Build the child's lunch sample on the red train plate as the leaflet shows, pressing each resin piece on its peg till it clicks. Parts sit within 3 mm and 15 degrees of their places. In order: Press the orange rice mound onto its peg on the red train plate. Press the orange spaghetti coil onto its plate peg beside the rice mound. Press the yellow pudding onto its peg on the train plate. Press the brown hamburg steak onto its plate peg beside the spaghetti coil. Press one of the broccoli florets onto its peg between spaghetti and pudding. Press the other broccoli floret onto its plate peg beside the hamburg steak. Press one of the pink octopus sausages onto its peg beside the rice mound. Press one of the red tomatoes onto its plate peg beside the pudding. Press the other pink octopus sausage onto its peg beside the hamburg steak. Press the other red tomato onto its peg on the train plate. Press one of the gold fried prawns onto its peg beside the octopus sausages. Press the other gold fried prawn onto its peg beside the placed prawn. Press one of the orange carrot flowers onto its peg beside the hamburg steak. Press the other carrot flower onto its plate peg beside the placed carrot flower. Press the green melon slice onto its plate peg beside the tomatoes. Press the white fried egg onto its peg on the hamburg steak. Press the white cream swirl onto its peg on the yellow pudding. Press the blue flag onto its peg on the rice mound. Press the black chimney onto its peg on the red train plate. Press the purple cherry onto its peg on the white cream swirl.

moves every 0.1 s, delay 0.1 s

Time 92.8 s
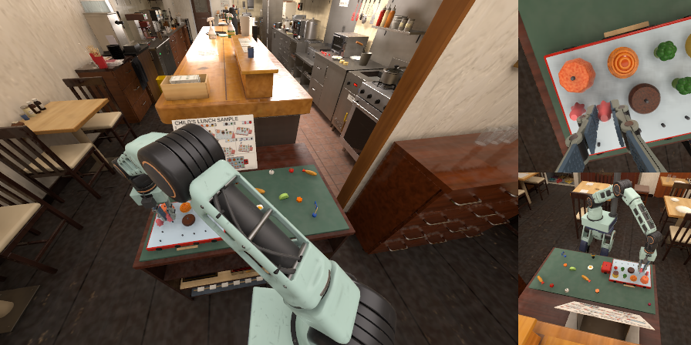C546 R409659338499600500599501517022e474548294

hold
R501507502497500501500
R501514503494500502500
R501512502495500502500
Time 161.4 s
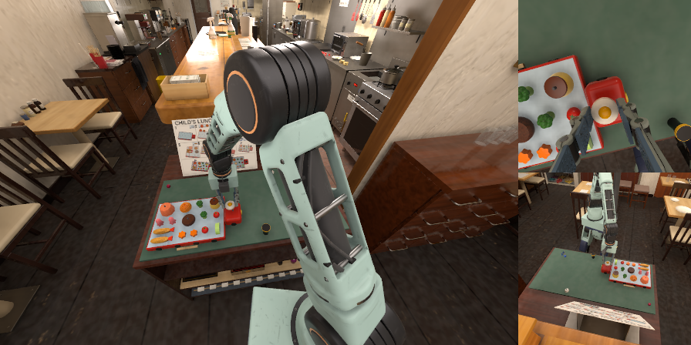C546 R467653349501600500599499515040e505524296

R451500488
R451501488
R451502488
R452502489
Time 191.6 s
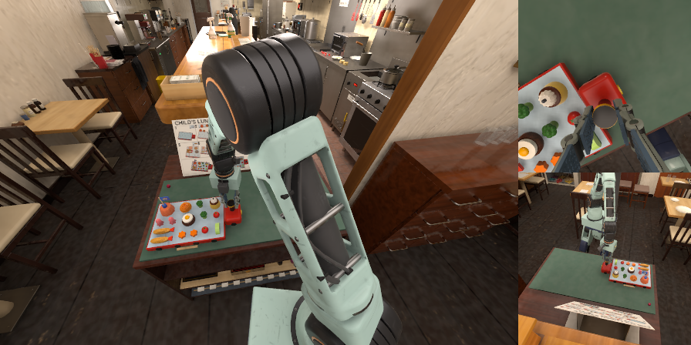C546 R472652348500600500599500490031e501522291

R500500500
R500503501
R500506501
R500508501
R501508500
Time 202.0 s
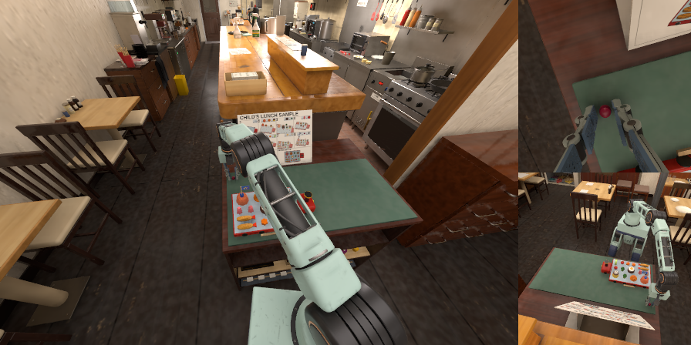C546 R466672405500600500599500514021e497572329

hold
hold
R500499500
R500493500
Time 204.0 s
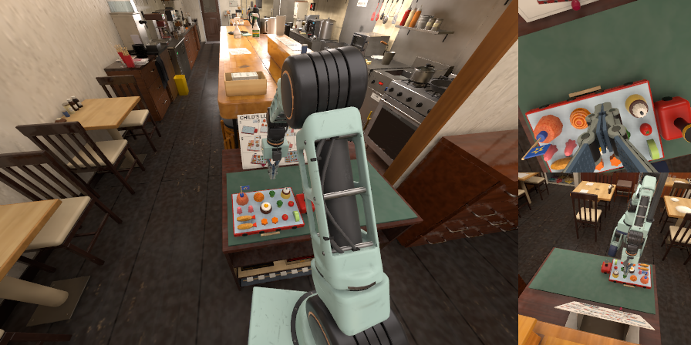C546 R518645381499600501599501515000e521527308

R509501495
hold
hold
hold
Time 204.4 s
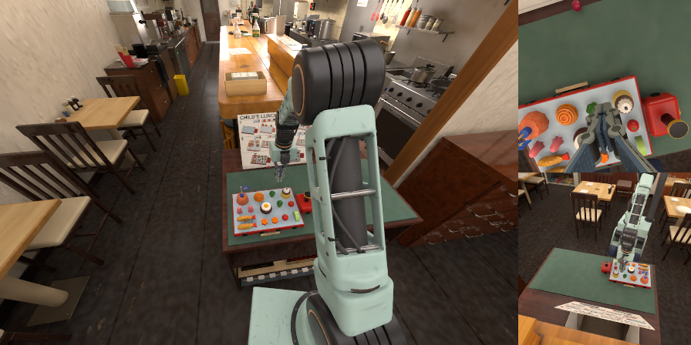C546 R523646378500600500599500514000e525525306

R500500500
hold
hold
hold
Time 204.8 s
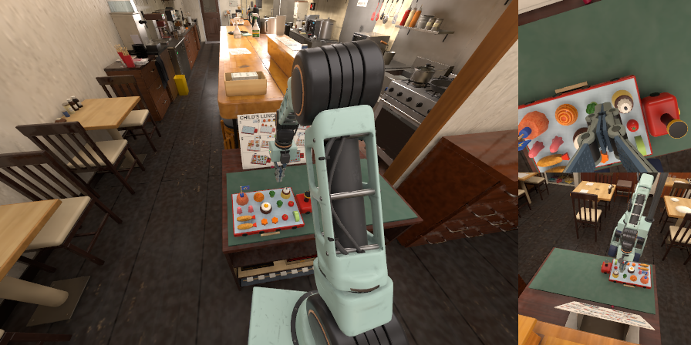C546 R523646378500600500599500514000e524525306

hold
R500496501499505500535
R500492503497510499500
R499490509494518500500
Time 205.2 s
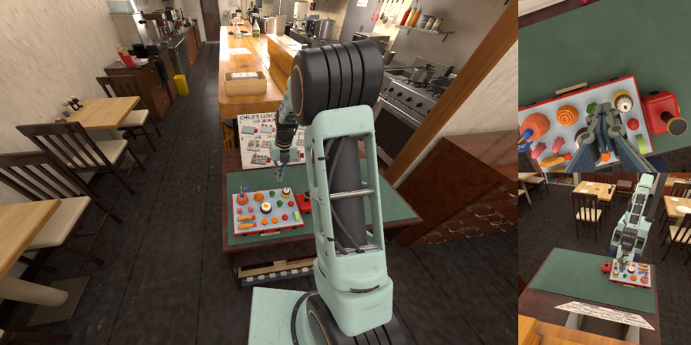C546 R523644379500600499600500509000e524525306

R499490515492526500500
R500493519491529501500
R498495520491530502500
R498496522491531504500
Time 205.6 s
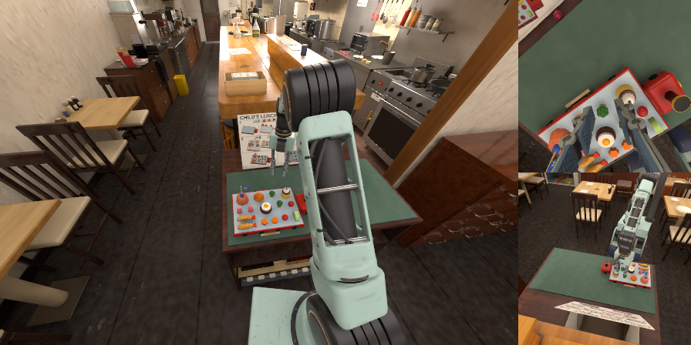C546 R523641385496599487596500472035e523532313

R498498522492531505500
R499499522493531505500
R498499522494531506500
R498500522495530507500
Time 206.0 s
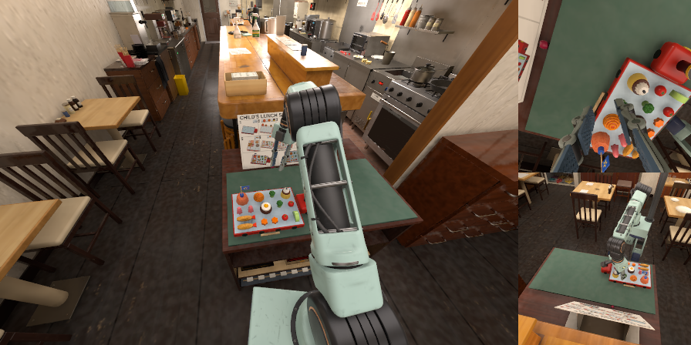C546 R522639395482596480572499431035e526544324

R498500522495531508500
R498501523496531509500
R498502523497531510500
R498504523498531510500
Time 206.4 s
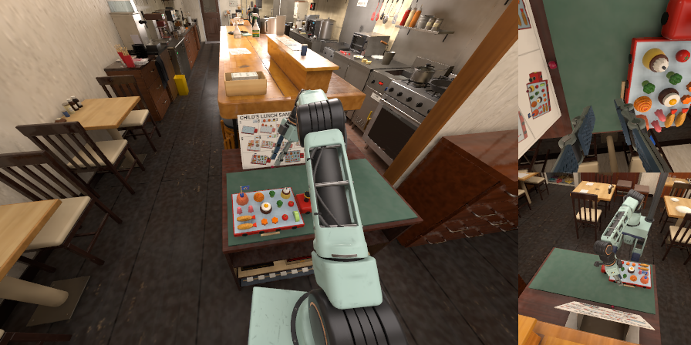C546 R521640405462591486534499406035e533552330

R498506522500531509500
R498509521501531509500
R498511520502531509500
R499514518503531509500
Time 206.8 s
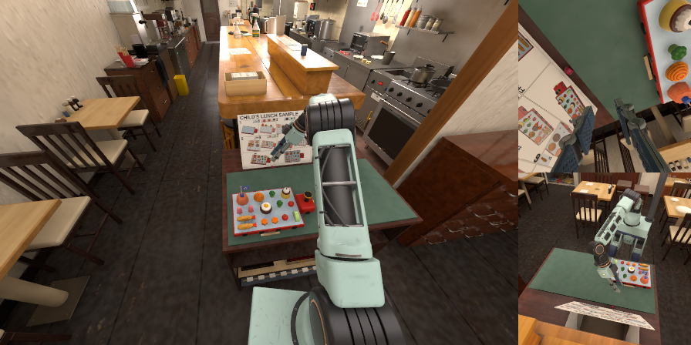C546 R520643414447585506487500401035e538552330

R499515516504531509500e499485491
R499517514505531508500
R499518512505530507500
R500516507505524505500
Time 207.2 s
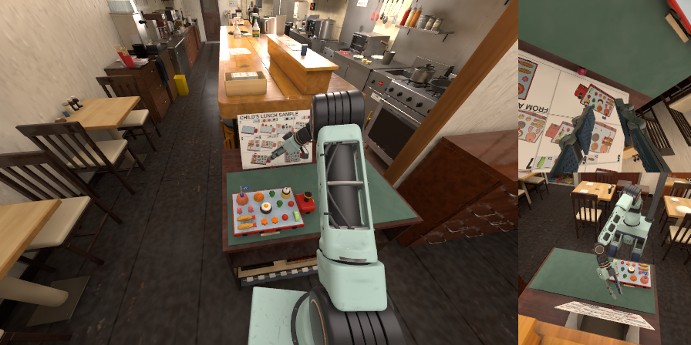C546 R519649421446576536444500417035e539547327

R501513503504518504500
R500510503504516503500
R500510503504515502500
R500511502504515502500
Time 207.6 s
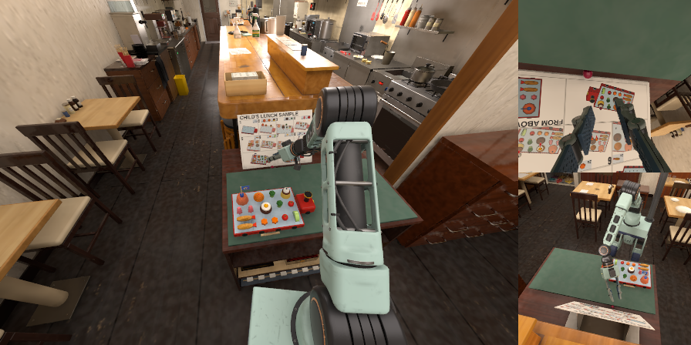C546 R519655424454570555423500437035e541543325

R500511502504515502500
R500511502504515502500
R500511502504515502500
R501511502504515502500
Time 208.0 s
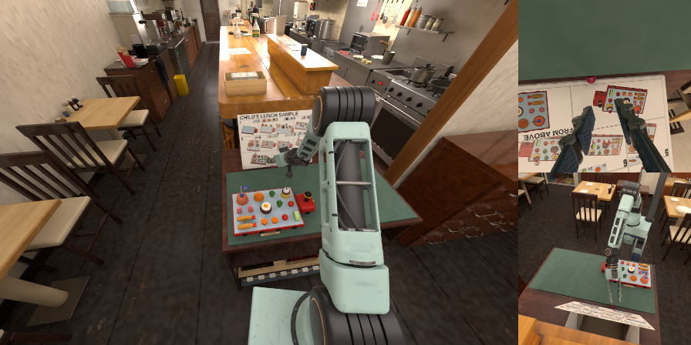C546 R520660424466565568411500455035e540543325

R501509502504514502500
R501508502504513501500
R501508501504513500500
R501510500503511500500e460512501
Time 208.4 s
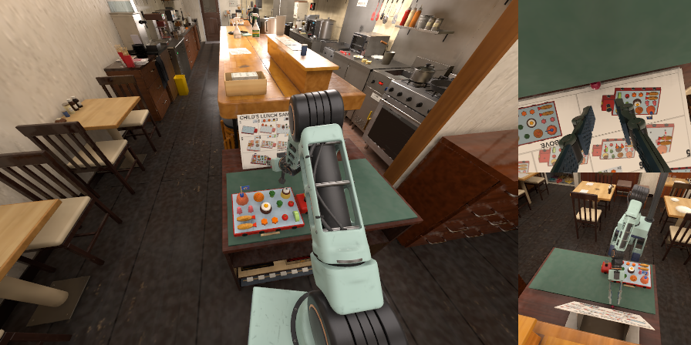C546 R520664425479560577403500474035e528546326

R501507501503509500500e459513499
R500503501502506500500e473509498
hold
hold
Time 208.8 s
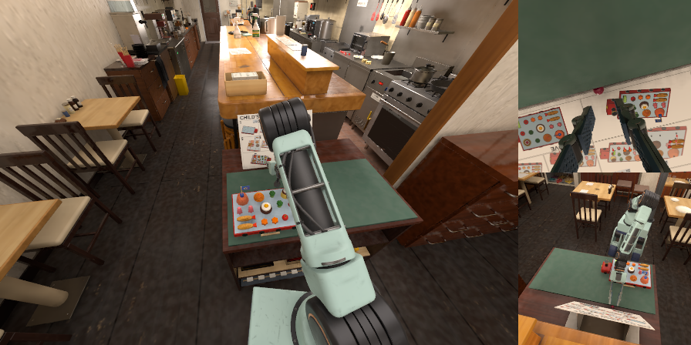C546 R520667425488557581401500485035e514551326

hold
hold
hold
R500505502
R500510503e496510504
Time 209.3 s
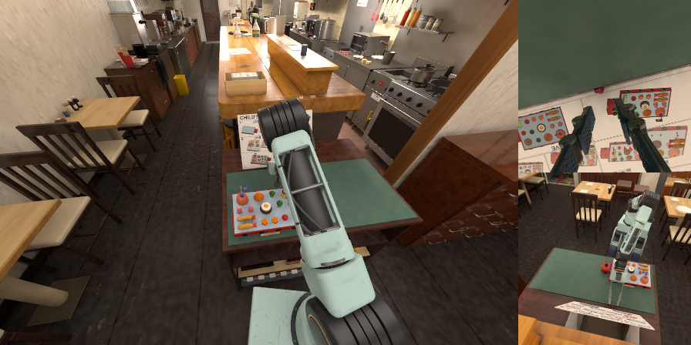C546 R520667425488557581401500485035e513551326

R500512503e492512504
R500511503e493512504
R500511503e494512504
R500512502e493512504
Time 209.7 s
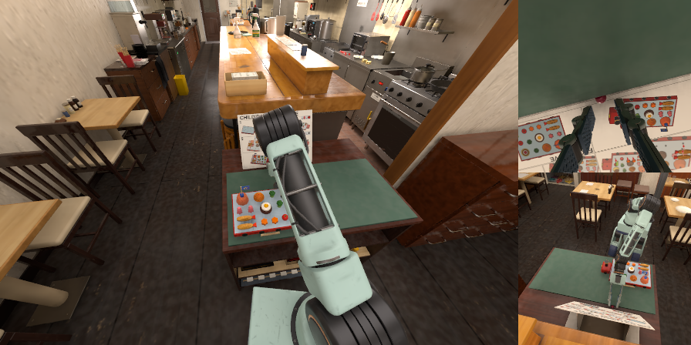C546 R520672427488557581401500485035e511556328

R500508502e494510503
R500506502e495508502
R500503501e497505501
Re499502500
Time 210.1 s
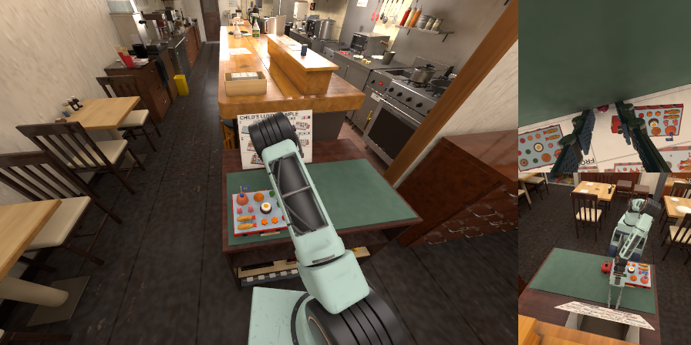C546 R520675427488557581401500485035e509560329

hold
hold
R500501500500500500490
R500501500500500500490
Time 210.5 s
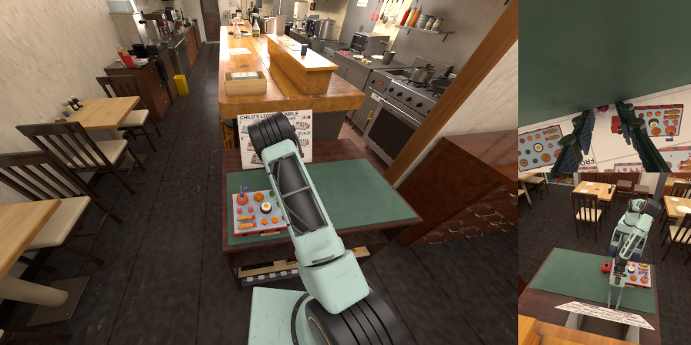C546 R520675428488557581401500485035e509560329

R500501500500500500490
R500501499499500500474
hold
R500501499500500500500
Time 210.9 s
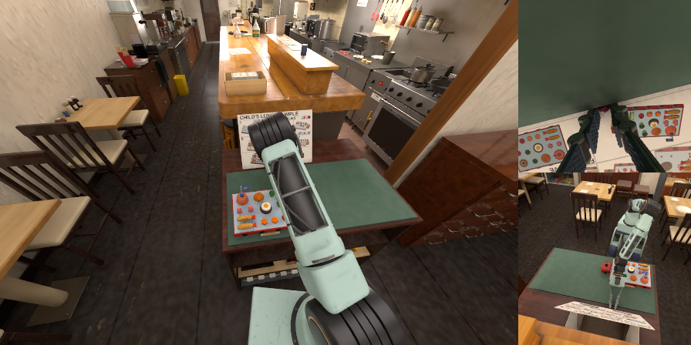C546 R520675428488557581401500485018e509560329

hold
hold
hold
R500498499
R501495498
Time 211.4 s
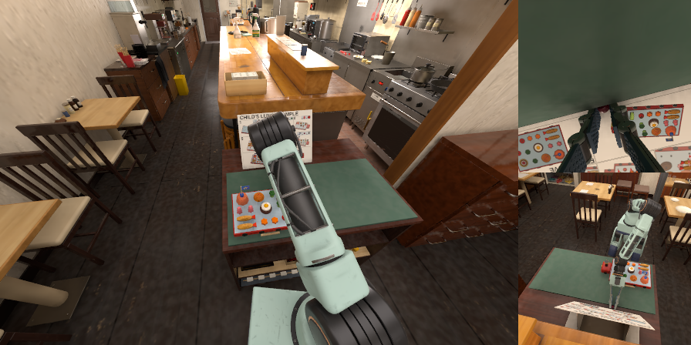C546 R520675428488557581401500485017e509560329

R501489498
R501485497
R500482497
R500485498499499500500
